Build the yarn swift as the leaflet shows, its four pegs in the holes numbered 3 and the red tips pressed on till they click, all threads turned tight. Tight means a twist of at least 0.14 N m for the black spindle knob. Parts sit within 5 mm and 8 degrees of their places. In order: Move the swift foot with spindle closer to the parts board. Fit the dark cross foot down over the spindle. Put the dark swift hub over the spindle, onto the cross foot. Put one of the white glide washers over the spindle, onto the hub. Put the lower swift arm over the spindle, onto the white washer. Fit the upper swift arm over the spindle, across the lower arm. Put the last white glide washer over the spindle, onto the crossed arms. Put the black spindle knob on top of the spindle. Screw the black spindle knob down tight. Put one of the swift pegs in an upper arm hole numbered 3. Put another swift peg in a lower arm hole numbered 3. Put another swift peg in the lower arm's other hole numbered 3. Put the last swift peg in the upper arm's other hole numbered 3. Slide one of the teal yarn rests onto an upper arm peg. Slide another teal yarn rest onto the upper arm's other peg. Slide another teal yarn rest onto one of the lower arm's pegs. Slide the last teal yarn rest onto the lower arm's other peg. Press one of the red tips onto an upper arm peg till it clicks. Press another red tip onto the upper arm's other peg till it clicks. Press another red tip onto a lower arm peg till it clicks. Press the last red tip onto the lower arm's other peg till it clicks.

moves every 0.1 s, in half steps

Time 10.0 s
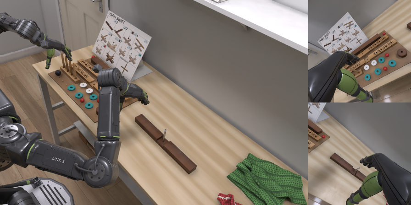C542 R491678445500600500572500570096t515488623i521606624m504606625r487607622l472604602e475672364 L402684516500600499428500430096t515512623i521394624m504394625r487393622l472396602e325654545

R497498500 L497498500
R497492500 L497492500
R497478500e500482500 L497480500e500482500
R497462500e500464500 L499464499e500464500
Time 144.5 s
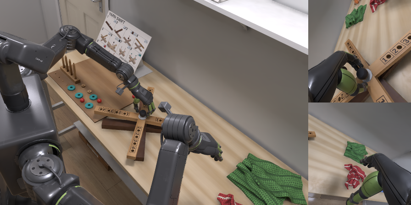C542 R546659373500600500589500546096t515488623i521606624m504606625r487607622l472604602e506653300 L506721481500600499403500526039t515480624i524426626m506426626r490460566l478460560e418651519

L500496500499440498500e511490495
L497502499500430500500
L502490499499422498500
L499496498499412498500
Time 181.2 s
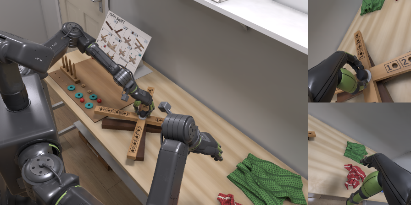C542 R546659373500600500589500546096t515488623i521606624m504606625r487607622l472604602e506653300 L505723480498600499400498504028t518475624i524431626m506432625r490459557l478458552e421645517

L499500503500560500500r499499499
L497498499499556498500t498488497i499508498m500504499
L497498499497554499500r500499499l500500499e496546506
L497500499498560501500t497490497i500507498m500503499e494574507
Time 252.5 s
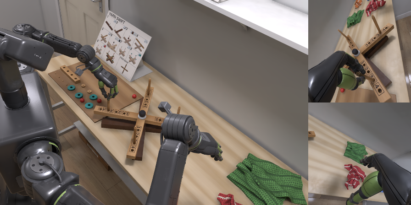C542 R546659373500600500589500546096t515488623i521606624m504606625r487607622l472604602e506652299 L463706487501600496404502529004t514463624i524446625m505442625r490457556l478458551e369653520

Lt500505500i500495500m500495500
Lt500507500i501490500m500493500r500501502l500500502
Lt501505500i500492500m501495500r500502506l501502505
Lm501499500r500502504l501503505
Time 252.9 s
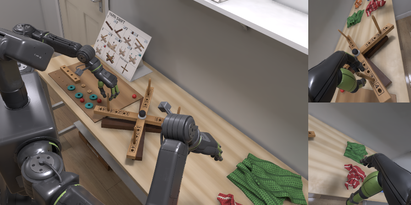C542 R546659373500600500589500546096t515488623i521606624m504606625r487607622l472604602e506652299 L463706487501600496404502529019t514470624i524437625m506435625r490459560l478459554e369653520

L498496501t501504500i499495500m501497500r500501506l501502505
L498484501i500496500r500501505l500500503
L499468498l500500503
L499450498r500500502
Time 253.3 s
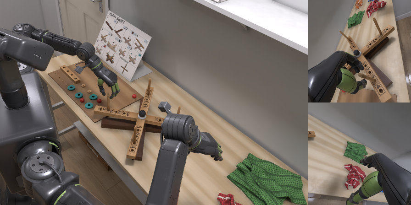C542 R546659373500600500589500546096t515488623i521606624m504606625r487607622l472604602e506652299 L463702487501600496404502529025t515473624i524433625m506433625r490460565l478460558e369653520

L497438499r500500501
L497442499
L499456498l501500501
L499474498
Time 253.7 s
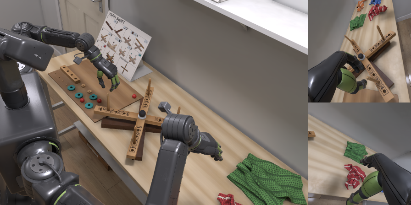C542 R546659373500600500589500546096t515488623i521606624m504606625r487607622l472604602e506652299 L463691487501600496404502529026t515473624i524433625m506432625r490460566l479461559e369651520

hold
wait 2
Lt500501501i500499501
Lt500508502i499490503m499508495
Lt500521502i497476502m498518480
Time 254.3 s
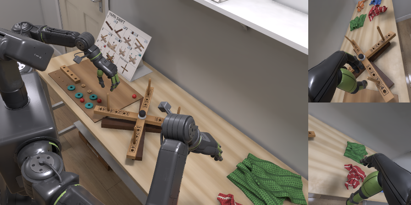C542 R546659373500600500589500546096t515488623i521606624m504606625r487607622l472604602e506652299 L463691487501600496404502529031t515477626i523427627m506437622r490460566l479461560e369651520

Lt500532499i494469499m499521464
Lt500531497i494472496m501514460
Li494484496m501507473
Lm501501486
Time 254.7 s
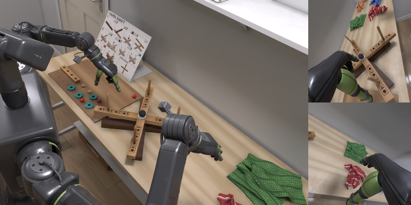C542 R546659373500600500589500546096t515488623i521606624m504606625r487607622l472604602e506652299 L463691487501600496404502529070t515511624i516395624m506456580r490460566l479461560e369651520

Lm500501493
hold
hold
L492508510498496501500t500490501i500515501
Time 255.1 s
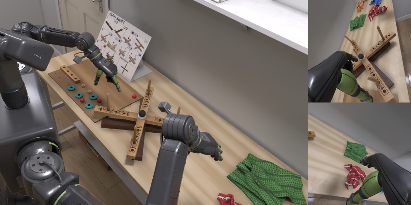C542 R546659373500600500589500546096t515488623i521606624m504606625r487607622l472604602e506652299 L463691487501600496404502528071t515512623i515395624m506456575r490460566l479461560e369651520

L486520522494492501500t500489501i500517499
L477536535491488500500t500487500i500515496
L468548546489484501500t500490496i500513485
L462558555487480500500t500488489i500505492
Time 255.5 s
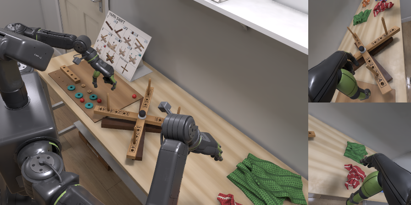C542 R546659373500600500589500546096t515488623i521606624m504606625r487607622l472604602e506652299 L458700495501599488402503518043t515495622i515418616m506456574r490460566l479461560e362652517

L460564561485478500500t500489485i500503492
L459568563483478501500t501492493i500500499
L459568563483478501500t500497502i501507495m500500498r500500499l500500498
L459566563485476500500t500500498i500502497m501500500r500500501l500501500
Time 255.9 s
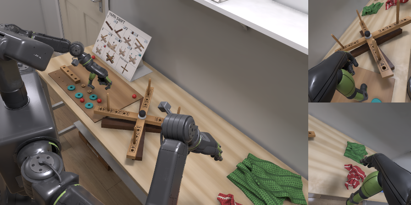C542 R546659373500600500589500546096t515488623i521606624m504606625r487607622l472604602e506652300 L450715509503597476400504501032t516486615i516422611m506456574r490460565l479461559e353652513

L460566561485476500500t500498496i500501500r501500500l500501500
L458566561485478500500t500495494i500501502m500500499r500500499l500500499
L459564559485478500500t500501498i500499500m499500500r500499500l500499500
L464558554487480501500t499501501i500502498r499500500
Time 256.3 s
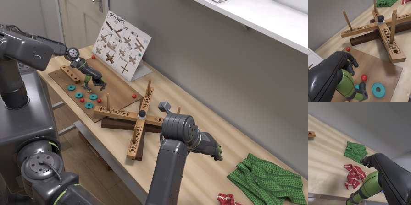C542 R546659373500600500589500546096t515488623i521606624m504606625r487607622l472604602e506652300 L441729522508594466402502483030t516484609i516422611m506456573r490459565l478461559e352652512

L471550547489482501500t500499502i501503498m500500498r500500498l501500499
L476536533491486500500t500501499i500498499m500500501r500500501l500500501
L483524521494492501500r500500501
L492510510498496501500m500500502l500500501
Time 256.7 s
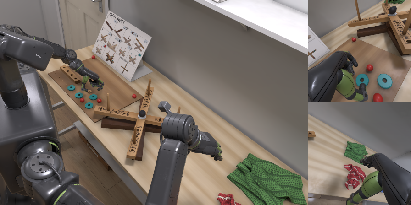C542 R546659373500600500589500546096t515488623i521606624m504606625r487607622l472604602e506652300 L437736529511591461403501475031t515485609i516422609m506457574r490460566l478461559e354653514

hold
hold
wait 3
L501498497
hold
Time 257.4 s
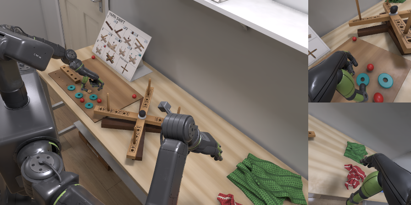C542 R546659373500600500589500546096t515488623i521606624m504606625r487607622l472604602e506652300 L437737529511592461403500474033t516486609i516420609m506456574r490460566l478461560e354653514

L500496496
hold
hold
L499510498
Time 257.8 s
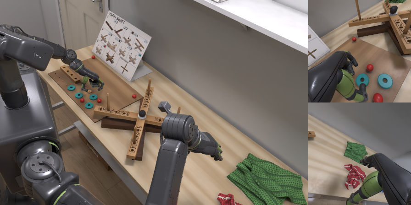C542 R546659373500600500589500546096t515488623i521606624m504606625r487607622l472604602e506652300 L437736529511592461403500474033t516486609i516420609m506456574r490460566l478461560e354653514

L499524498
L499534498
L498538501
L499534498
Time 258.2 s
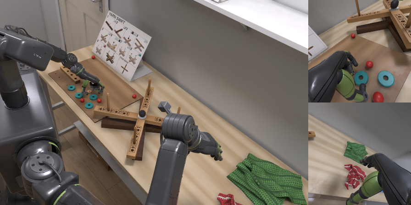C542 R546659373500600500589500546096t515488623i521606624m504606625r487607622l472604602e506652300 L437742529511592461403500474033t516486609i516420609m506456574r490460566l478461560e358654516

L499530498
L499520498
L497514499
hold
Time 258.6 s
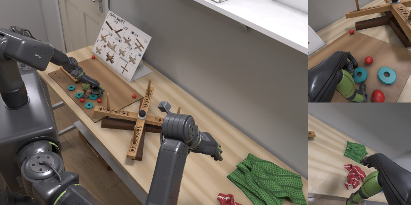C542 R546659373500600500589500546096t515488623i521606624m504606625r487607622l472604602e506652300 L437748529511592461403500474033t516486609i516420609m506456574r490460566l478461560e361656517

L499500498
hold
Lt500495498i500505498
hold
hold
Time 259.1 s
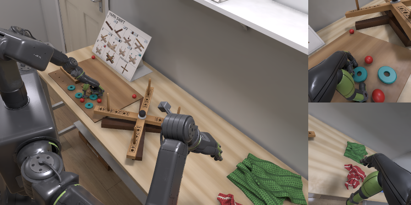C542 R546659373500600500589500546096t515488623i521606624m504606625r487607622l472604602e506652300 L437749529511592461403500474027t516482607i516424608m506456574r490460566l478461560e361656517

Lt501495500i501505500
Lt501496500i501505500
Li501505500
Lt500500499i500501499m500500499
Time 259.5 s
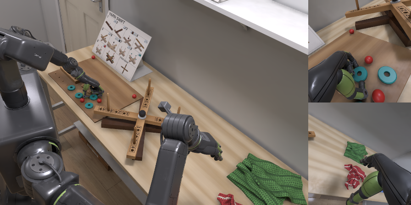C542 R546659373500600500589500546096t515488623i521606624m504606625r487607622l472604602e506652300 L437749529511592461403500474023t517480607i517427608m506456574r490460566l478461560e361656517

Lt499498499i500503499m500500497r500500497l500500498
Lt499497499i500503498l501500497
Lt500496499i500505499m500500497r500500497
Lt501495499i501505499m500500497r500500497l501499497
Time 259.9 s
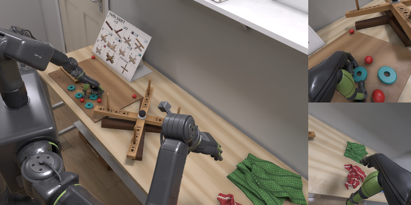C542 R546659373500600500589500546096t515488623i521606624m504606625r487607622l472604602e506652300 L437749529511592461404500474022t516479606i517428607m506456571r490460563l479461557e361656517

Lm500500497r500500497
Lm501500497l500500498
L499488498m501500497r500500497l500500498
L497470499
